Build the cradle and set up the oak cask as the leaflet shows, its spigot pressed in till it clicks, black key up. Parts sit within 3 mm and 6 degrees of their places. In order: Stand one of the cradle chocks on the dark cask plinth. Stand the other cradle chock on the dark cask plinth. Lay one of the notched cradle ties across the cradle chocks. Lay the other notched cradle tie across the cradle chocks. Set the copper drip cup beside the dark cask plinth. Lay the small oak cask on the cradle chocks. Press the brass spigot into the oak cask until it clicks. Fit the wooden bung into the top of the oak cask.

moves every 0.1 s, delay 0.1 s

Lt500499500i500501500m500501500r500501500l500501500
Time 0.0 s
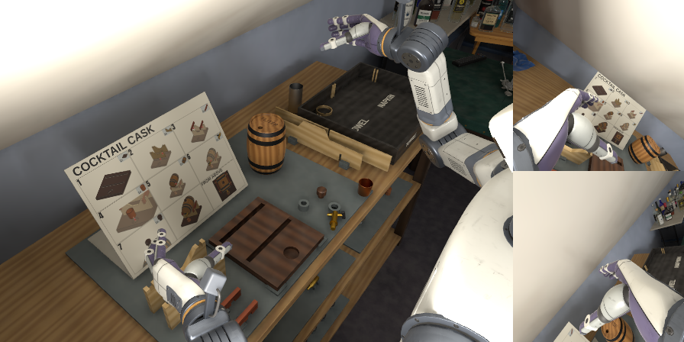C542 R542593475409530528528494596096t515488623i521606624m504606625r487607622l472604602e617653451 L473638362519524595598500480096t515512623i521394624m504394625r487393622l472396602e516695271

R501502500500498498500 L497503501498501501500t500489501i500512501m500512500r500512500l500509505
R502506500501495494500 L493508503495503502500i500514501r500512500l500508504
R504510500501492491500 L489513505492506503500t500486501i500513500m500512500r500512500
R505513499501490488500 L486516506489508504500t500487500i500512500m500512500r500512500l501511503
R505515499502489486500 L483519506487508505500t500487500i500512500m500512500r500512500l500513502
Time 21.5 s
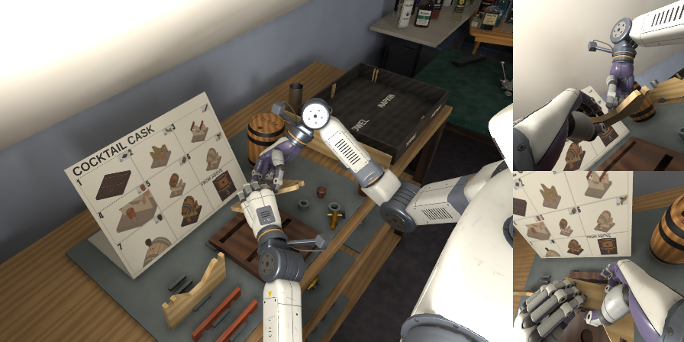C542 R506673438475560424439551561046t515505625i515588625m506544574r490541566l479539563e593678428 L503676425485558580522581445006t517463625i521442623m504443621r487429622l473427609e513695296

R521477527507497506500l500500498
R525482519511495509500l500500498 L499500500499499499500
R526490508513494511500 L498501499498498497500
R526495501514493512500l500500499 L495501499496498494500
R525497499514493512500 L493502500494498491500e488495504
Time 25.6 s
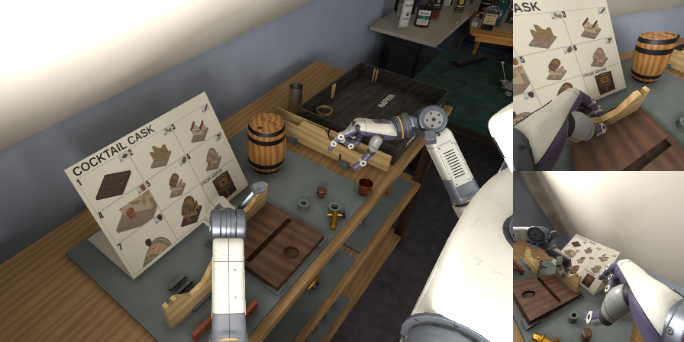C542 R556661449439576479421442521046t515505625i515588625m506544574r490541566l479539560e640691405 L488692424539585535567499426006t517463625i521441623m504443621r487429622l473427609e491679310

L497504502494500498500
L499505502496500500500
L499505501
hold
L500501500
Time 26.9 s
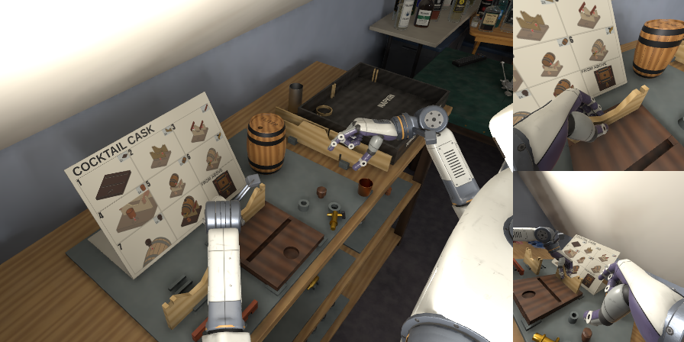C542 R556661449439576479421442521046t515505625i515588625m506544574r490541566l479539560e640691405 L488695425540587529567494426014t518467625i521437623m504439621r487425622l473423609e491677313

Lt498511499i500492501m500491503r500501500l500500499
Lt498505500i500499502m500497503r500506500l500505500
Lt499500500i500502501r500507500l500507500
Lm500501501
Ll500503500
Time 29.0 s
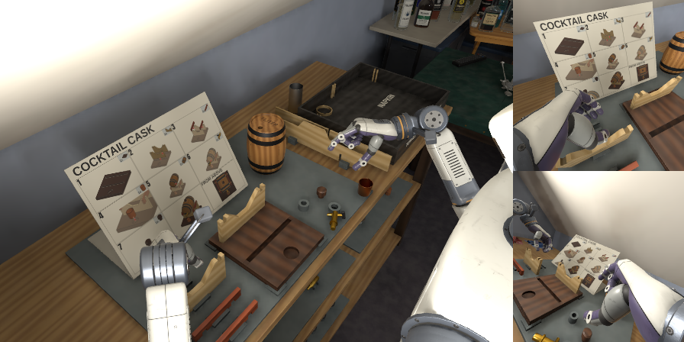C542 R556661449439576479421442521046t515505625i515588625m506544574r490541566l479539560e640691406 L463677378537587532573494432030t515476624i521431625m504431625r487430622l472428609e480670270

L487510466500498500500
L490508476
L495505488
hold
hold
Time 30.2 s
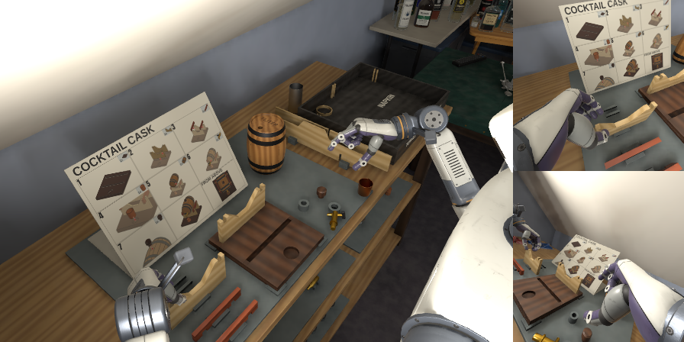C542 R556661449439576479421442521046t515505625i515588625m506544574r490541566l479539560e640691406 L459685366536587533575494434030t515476624i521431625m504431625r487430622l472428609e484670260

L512530512500500499500
L510526510
L508519507
L504510503
hold
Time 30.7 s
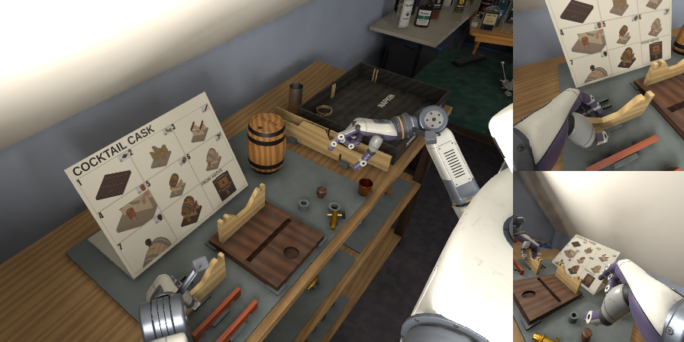C542 R556661449439576479421442521046t515505625i515588625m506544574r490541566l479539560e640691406 L463696371537587533575493434030t515476624i521431625m504431625r487430622l472428609e488675262

L500500500
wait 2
Lt501486500i500507500m500507501
Lt502480498i500513497m500513495
Lt502479496i500514496m500514494
Lt503482495i499514495m501513493
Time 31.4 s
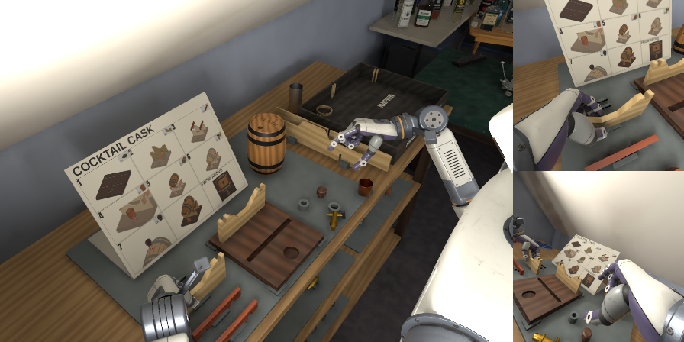C542 R556661449439576479421442521046t515505625i515588625m506544574r490541566l479539560e640691406 L463696371536587533575493434009t516463624i522439624m504440623r487430622l472428609e488676262

Lt503475492i499514495m501513493
L500500500t503473490i499514494m501513493
Lm501513492
Li499514494
hold
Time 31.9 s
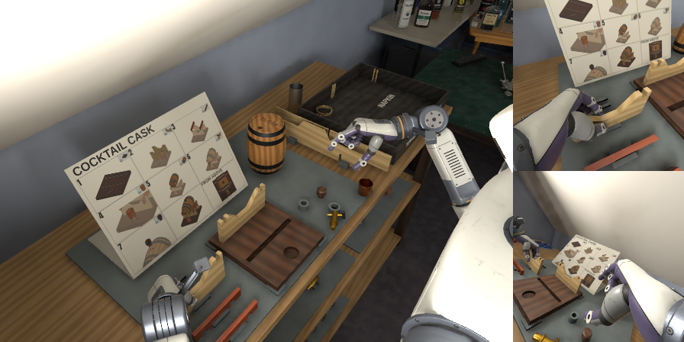C542 R556661449439576479421442521046t515505625i515588625m506544574r490541566l479539560e640691406 L463696371537587533575493434006t517463625i522442623m505442622r487430622l472428609e488675262

hold
L500491501
L502480502
L508471508501500501500
L515468515503501502500
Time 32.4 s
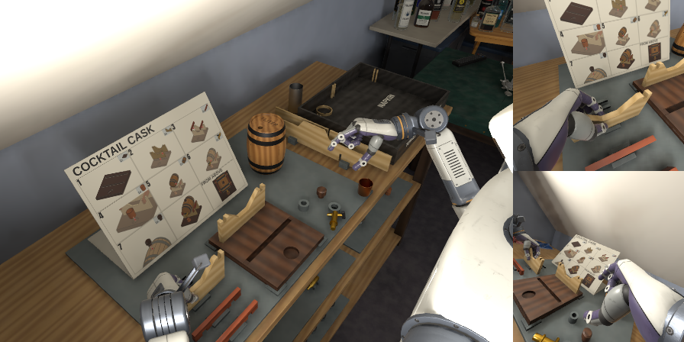C542 R556661449439576479421442521046t515505625i515588625m506544574r490541566l479539560e640691406 L464691371536587533575494434006t518463625i523442623m505443621r487430622l472428609e486674264

L526467524504502503500
L533470531505502503500
L539475536506502503500
L540482537506502503500
L541490537507503503500
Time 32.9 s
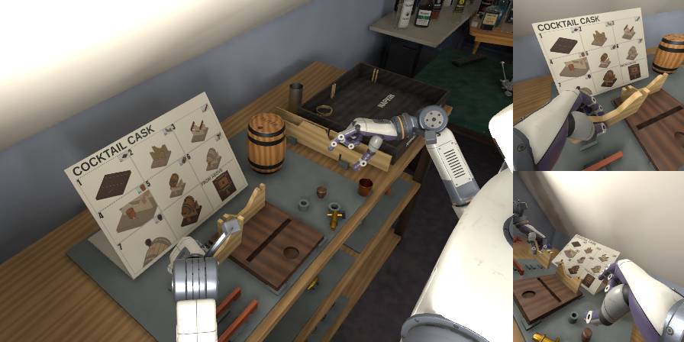C542 R556661449439576479421442521046t515505625i515588625m506544574r490541566l479539560e640691406 L479677386533586539573503432006t518463625i523442623m505443621r487430622l472428609e486678279

L542498538507503503500
L542507538507503503500
L540514537506502503500
L533520530505502503500
L526523523504502503500
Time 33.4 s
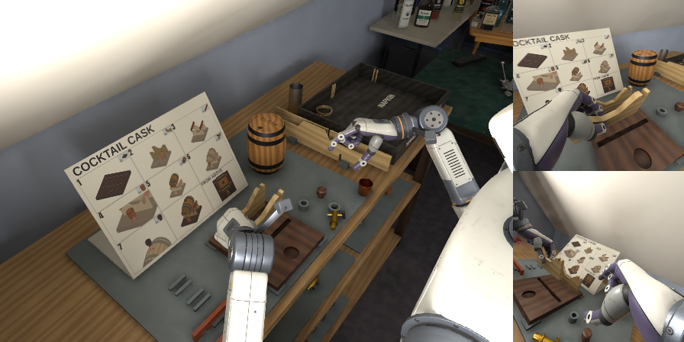C542 R556661449439576479421442521046t515505625i515588625m506544574r490541566l479539560e640691406 L501679405530583547569514429006t518463625i523442623m505443621r487430622l472428609e497687294

L515524513503501501500e514509500
L507521505
L501513500
L500504500
hold
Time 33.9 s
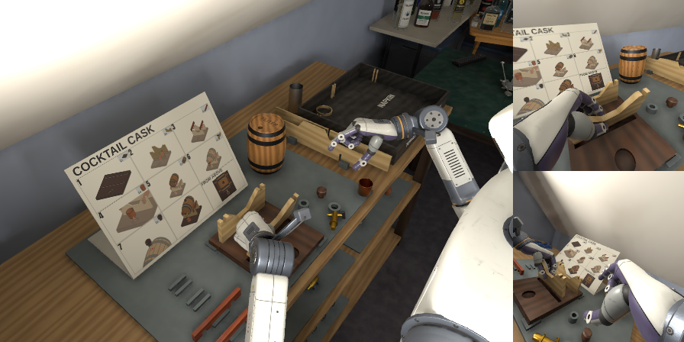C542 R556661449439576479421442521046t515505625i515588625m506544574r490541566l479539560e640691406 L506688410530582549568518429006t518463625i523442623m505443621r487430622l472428609e501690293

hold
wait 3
L500501500
L500504499501501501500
L500506498
L499506498502501500500
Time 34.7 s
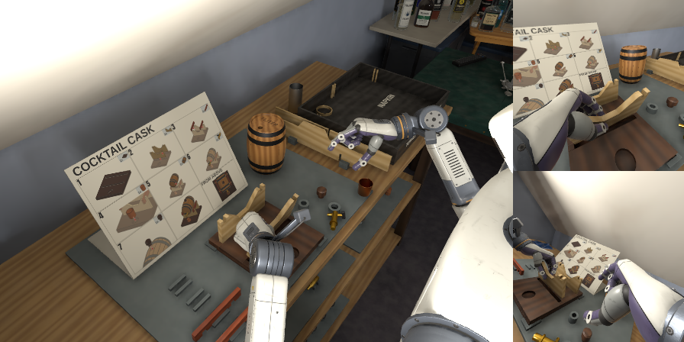C542 R556661449439576479421442521046t515505625i515588625m506544574r490541566l479539560e640691406 L506689410530582550567519429006t518463625i523442623m505443621r487430622l472428609e501690292

L500505499502501499500
L500505500
L501504499499501499500
L502503498498501498500
L500501498496500495500
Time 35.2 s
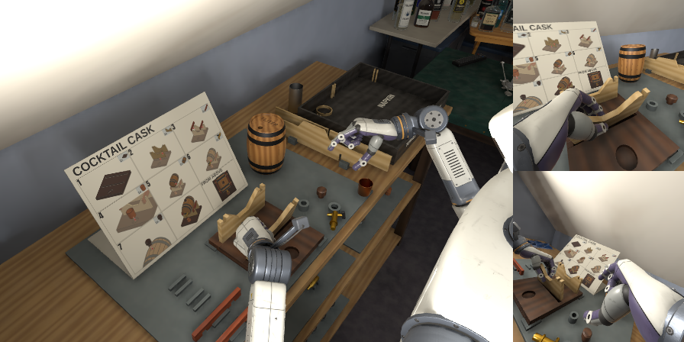C542 R556661449439576479421442521046t515505625i515588625m506544574r490541566l479539560e640691406 L506692409532581550567518428006t518464625i523442623m505443621r487430622l472428609e501690290

L496501500493500492500
L494501502491501490500
L494502502491501491500
L495503502492500493500
L496504502493500496500
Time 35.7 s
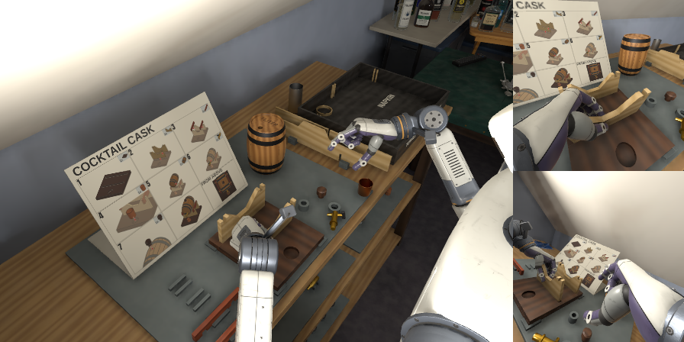C542 R556661449439576479421442521046t515505625i515588625m506544574r490541566l479539560e640691406 L505693410543581539567500426006t518464625i523442623m505443621r487430622l472428609e497687296

L497505502494500498500
L498505501
L500505501
hold
hold
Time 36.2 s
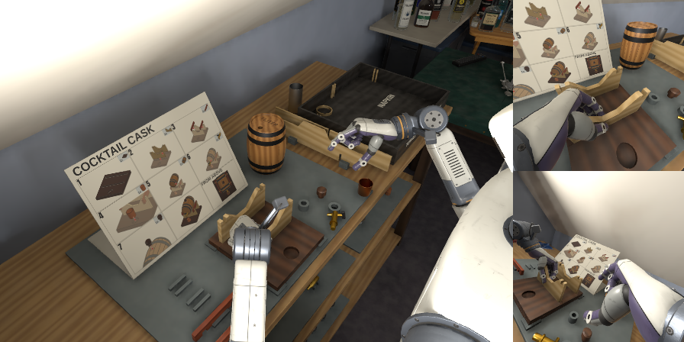C542 R556661449439576479421442521046t515505625i515588625m506544574r490541566l479539560e640691406 L504695411545582534567493426006t518464625i523442623m505443621r487430622l472428609e497686299

hold
Lt501480493i499510496m500509495
Lt500494499i500503499m500503499
Lt500501500i500499500m500499500r500499500l500499500
Lt500503499i500496500m500496500r500496500l500496500
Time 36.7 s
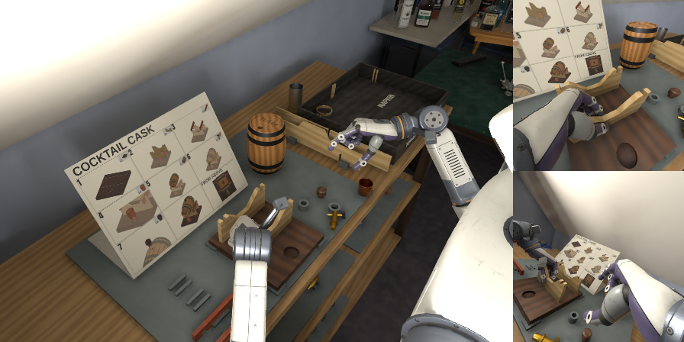C542 R556661449439576479421442521046t515505625i515588625m506544574r490541566l479539560e640691406 L505695411545583534567493426008t518465626i523442624m505443621r487430622l472428609e497686299

L500501500t500505499i500494500m500494500r500494500l500494500
Lt498513498i500488501m499487502r500492500l500494500
Lt498509499i498490501m499490503r500490500l500499500
Lt498505499i498496501m499496503r500491500l500504500
L500501500499500500500t498500500i498502501r500492500l500507500
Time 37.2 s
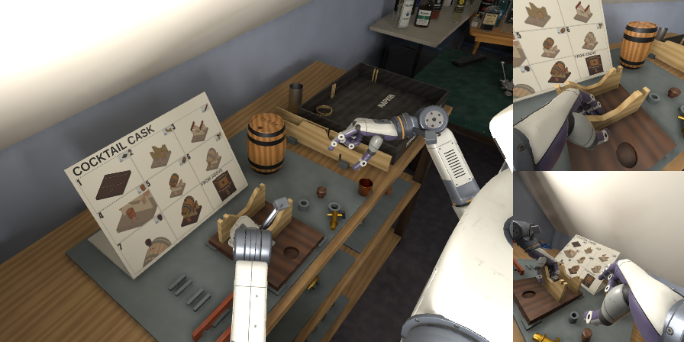C542 R556661449439576479421442521046t515505625i515588625m506544574r490541566l479539560e640691406 L505695410545583534567493426031t516476624i522429625m504430624r488421621l472424609e497686299

Lm500502501r499495500
Lt499499500i500501500
L499501501500500500500t500499500m500500501
L498499500r499498501
L495493497r499499501
L491484494
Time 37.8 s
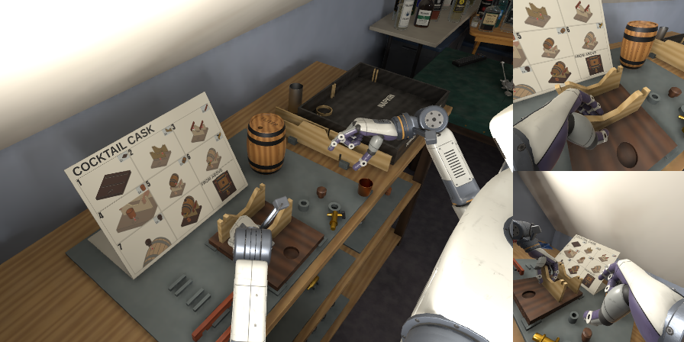C542 R556661449439576479421442521046t515505625i515588625m506544574r490541566l479539560e640691406 L504694410545583533567493426028t515475624i521432625m504432625r487417622l472429609e496686299

L487474490r500505500
L484467487500501501500r500508500
L483458483498503503500r500511500
L484453481496505505500r500510500e470473503
L487452479493508507500
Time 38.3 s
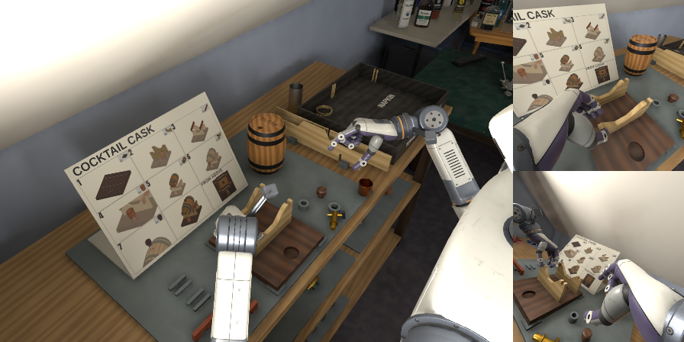C542 R556661449439576479421442521046t515505625i515588625m506544574r490541566l479539560e640691406 L496676402543585530565494424028t515475624i521432625m504432626r487428622l472429609e486678299

L489455477490509510500
L491462476488508512500
L491474476487506513500
L492486477487504514500
L492496478487502515500e482472496
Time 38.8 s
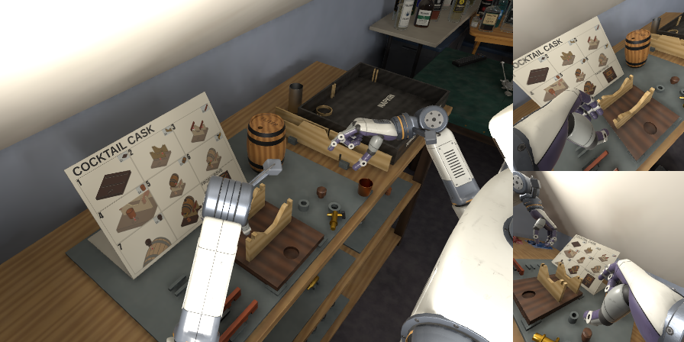C542 R556661449439576479421442521046t515505625i515588625m506544574r490541566l479539560e640691406 L490660389525596507557491418028t515475624i521432625m504432626r487431622l472429609e473662302

L492506478487499515500e481469489
L492514478488497515500e482469485
L493523479489495515500e486474486
L493529480489494515500e491483490
L493536481490493515500
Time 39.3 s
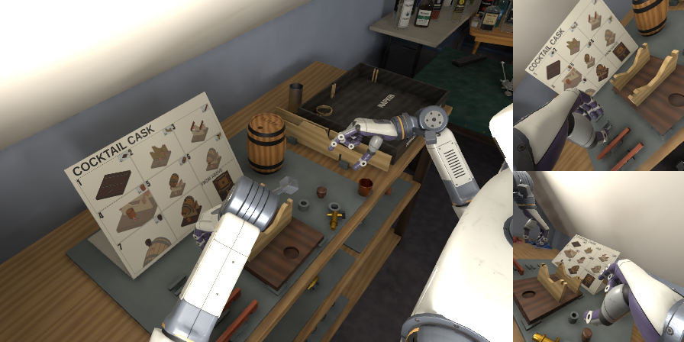C542 R556661449439576479421442521046t515505625i515588625m506544574r490541566l479539560e640691405 L485668378498599487565491424028t515475624i521432625m504432626r487431622l472429609e465648296

L494541482491492515500
L495544483492492514500
L496541486494492512500
L496535489495493509500
L497526492496495507500
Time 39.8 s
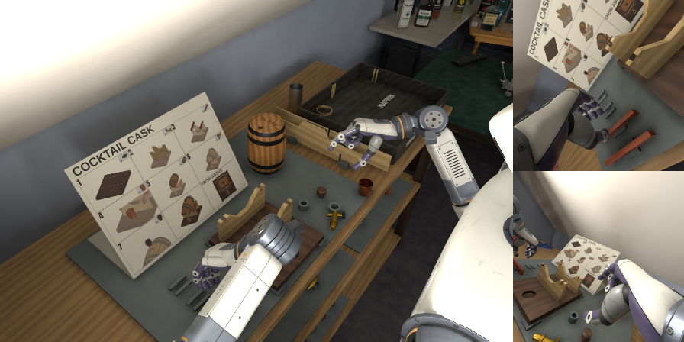C542 R556661449439576479421442521046t515505625i515588625m506544574r490541566l479539560e640691406 L481688369479594473576498435028t515475624i521432625m504432626r487431622l472429609e468655295

L499515496
L500505499
hold
hold
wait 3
L497510497500500501500
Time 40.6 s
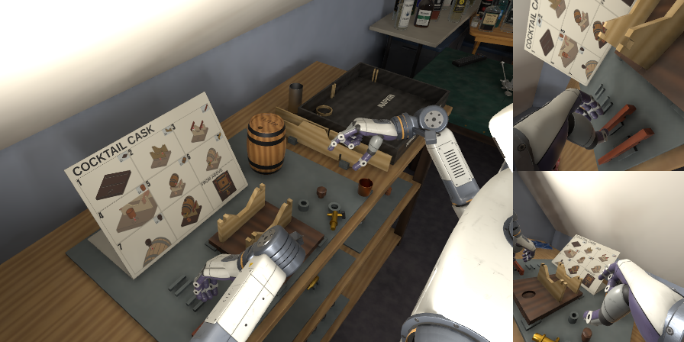C542 R556661449439576479421442521046t515505625i515588625m506544574r490541566l479539560e640691405 L481692368477593471577500436028t515475624i521432625m504432626r487431622l472429609e469656295

L495519494e500502488
L494523492
L494517494
L498510497
hold
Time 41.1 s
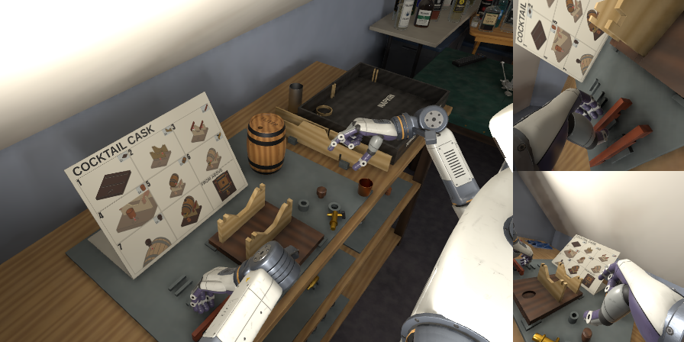C542 R556661449439576479421442521046t515505625i515588625m506544574r490541566l479539560e640691405 L478701365476593471577500436028t515475624i521432625m504432626r487431622l472429609e470658290

L500500500
hold
hold
Lt501484499i500507500m499508500
Lt502480498i500512498m500514495
Lt503480497i500513497m500514494
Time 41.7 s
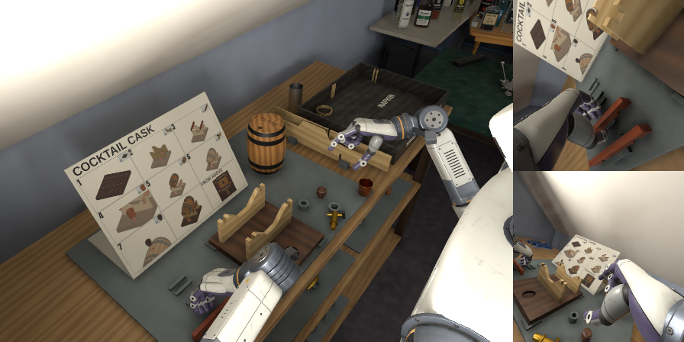C542 R556661449439576479421442521046t515505625i515588625m506544574r490541566l479539560e640691405 L478701365476593471577500436017t516467624i521435625m504436626r487431622l472429609e470658290

Lt502487497i499513495m501513493
Lt503478492i499514494m501513492
Lt504471487
Lt503470487m501513492
hold
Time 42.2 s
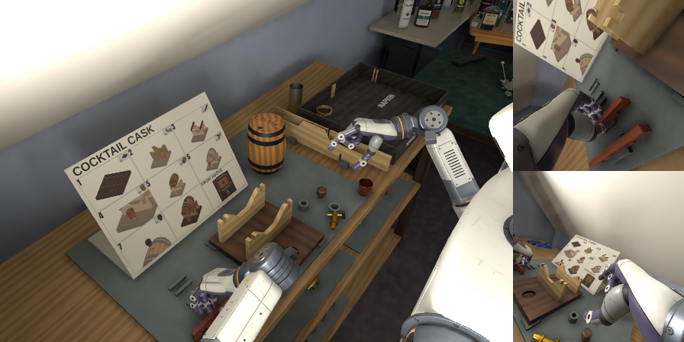C542 R556661449439576479421442521046t515505625i515588625m506544574r490541566l479539560e640691405 L478701365476593471577500436006t516462625i521440624m505442623r487431622l472429609e470658290

hold
L500491501
L501482503500501500500
L504472510501506500500
L508470516502511500500
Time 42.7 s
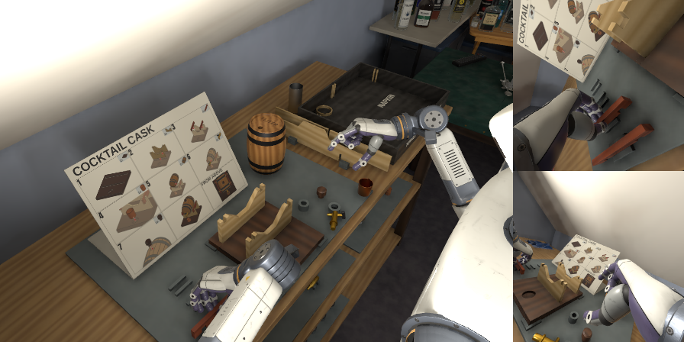C542 R556661449439576479421442521046t515505625i515588625m506544574r490541566l479539560e640691405 L479696366476593472576500435004t518461625i521441623m506443622r487431622l472429609e469656291

L511470522502515500500m499511494
L513472526502518500500t500471487e494485516
L514475528502520500500e494485515
L513477529503520500500t500472487e495486513
L513480528503520499500
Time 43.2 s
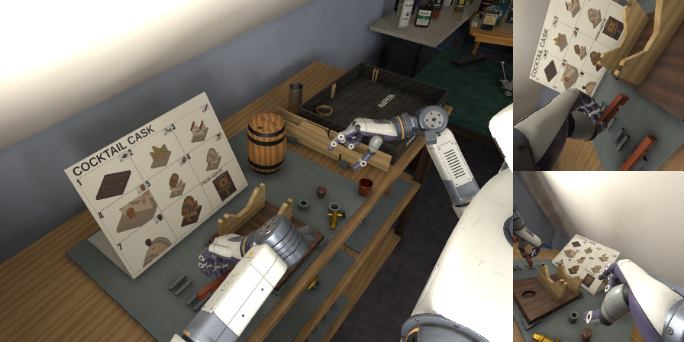C542 R556661449439576479421442521046t515505625i515588625m506544574r490541566l479539560e640691406 L486680380468594485550503414004t518460625i521441623m505443622r487431622l472429609e466649299

L513481528503519499500
L514483528502519499500
L514484528503520500500
L513486528503520500500
L513487528503520499500
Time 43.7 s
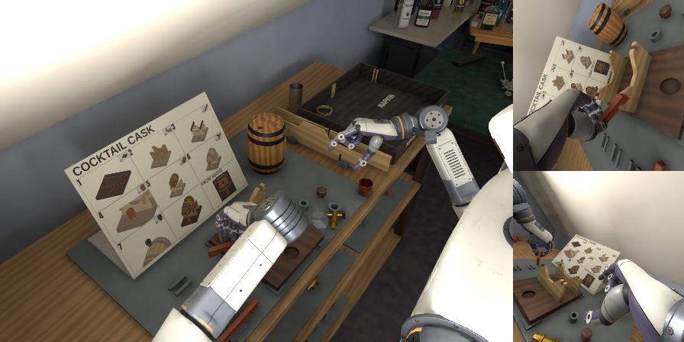C542 R556661449439576479421442521046t515505625i515588625m506544574r490541566l479539560e640691406 L492672394466594499521507402004t518460625i521441623m505443622r487431622l472429609e465645305

L512489528503520499500
L512490528503520500500
L513492528503520500500
L513494528503519499500e501492512
L512495529503519499500e502493513
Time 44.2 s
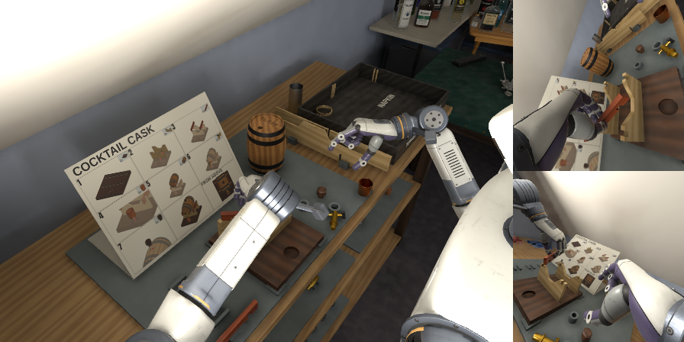C542 R556661449439576479421442521046t515505625i515588625m506544574r490541566l479539560e640691406 L499667409469594515485511402004t518460625i521441623m505443622r487431622l472429609e466641311

L512497529503520499500
L512499528503520500500
L512500528503520500500
L512502528502520499500
L512504528502519499500
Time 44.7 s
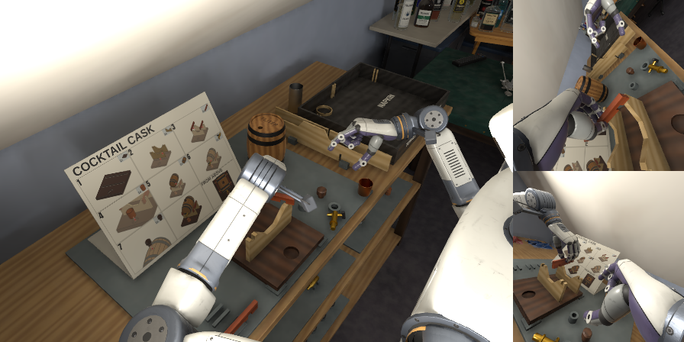C542 R556661449439576479421442521046t515505625i515588625m506544574r490541566l479539560e640691405 L506666425478593528452515414004t518460625i521441623m505443622r487431622l472429609e469639320

L511508525503517500500
L509511521503514500500
L505515513502509500500
L502517506501505500500
L501512501
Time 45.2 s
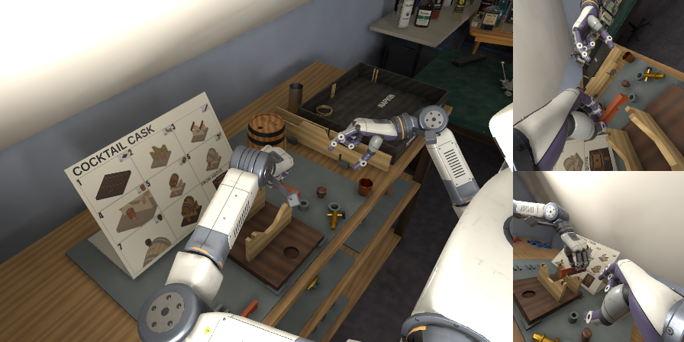C542 R556661449439576479421442521046t515505625i515588625m506544574r490541566l479539560e640691405 L511672435486592536433518428004t518460625i521441623m505443622r487431622l472429609e473642326

hold
hold
L500500500
hold
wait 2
L500502500498501500500
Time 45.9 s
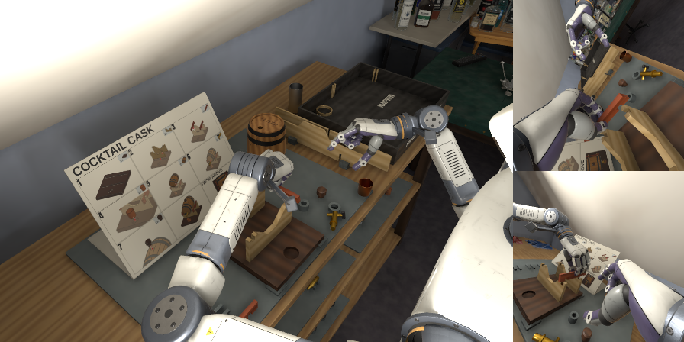C542 R556661449439576479421442521046t515505625i515588625m506544574r490541566l479539560e640691405 L511674435486592536432518429004t518460625i521441623m505443622r487431622l472429609e473643326

L499504501497502501500
L499505502497502502500
L499505501497502502500
hold
L499501500
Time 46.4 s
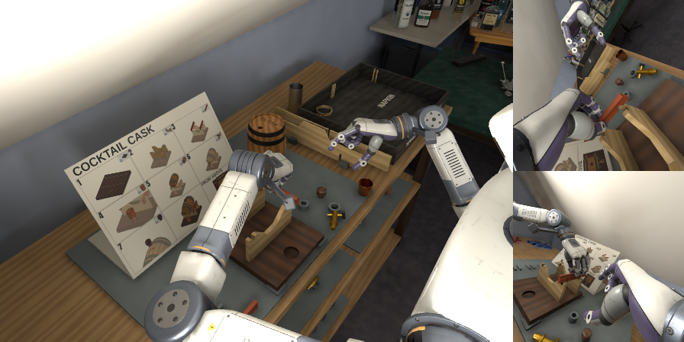C542 R556661449439576479421442521046t515505625i515588625m506544574r490541566l479539560e640691405 L510676436486594532429513430004t518460625i521441623m505443622r487431622l472429609e474642328

hold
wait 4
L500501500
L500503500
L500504500
L500505500
